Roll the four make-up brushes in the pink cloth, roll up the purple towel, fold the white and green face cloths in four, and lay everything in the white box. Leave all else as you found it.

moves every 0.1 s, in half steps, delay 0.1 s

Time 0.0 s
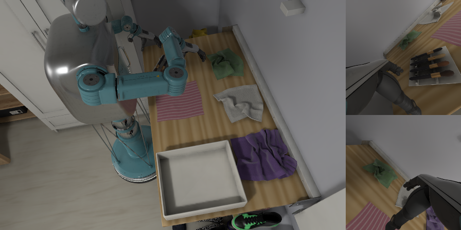C557 R506729480500600500598500518096t515488623i521606624m504606625e488677402 L443759547500600500402500482096t515512623i521394624m504394625e348712533

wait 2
R495504504503502503500
R488508508510504509500
R479514512517508517500e499512492
R470516517523512524500e499514490
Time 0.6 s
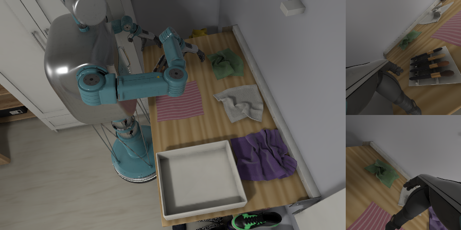C557 R503730482494600507599505515096t515488623i521606624m504606625e487679402 L443759547500600500402500482096t515512623i521394624m504394625e348712533

R461518522528516530500e496520489
R451518530532522537500e495526487
R444516533538528546500e493534486
R439510537543532555500e493536479
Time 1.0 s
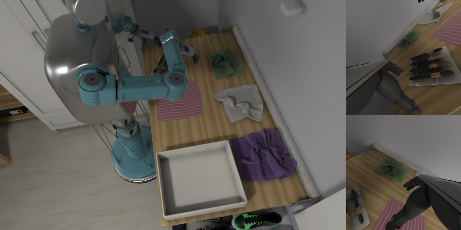C557 R493733489471591531596529504096t515488623i521606624m504606625e486684399 L443759547500600500402500482096t515512623i521394624m504394625e348712533

R435500538546538562500e489538476
R432490541547544572500e486544473
R430478542549550584500e483548470
R436462542550554597500e478552468
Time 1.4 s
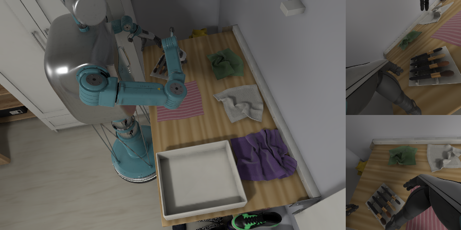C557 R478730499449552569568573495096t515488623i521606624m504606625e484693394 L443759547500600500402500482096t515512623i521394624m504394625e348712533

R445442537550558610500e472556463
R460424529551558620500e469558460
R481412519554554621500e466556457
R505408507554550615500e462552460
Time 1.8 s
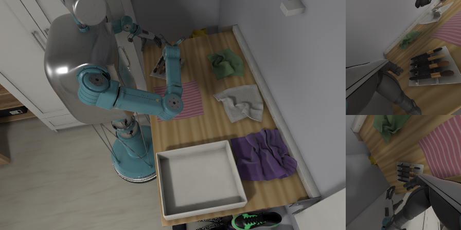C557 R470710506476476594483596520096t515488623i521606624m504606625e478704386 L443759547500600500402500482096t515512623i521394624m504394625e348712533

R527410492553546606500e461546461
R547418477554544597500e461542463
R568432463555546589500e461538463
R581450448551550582500e460536465
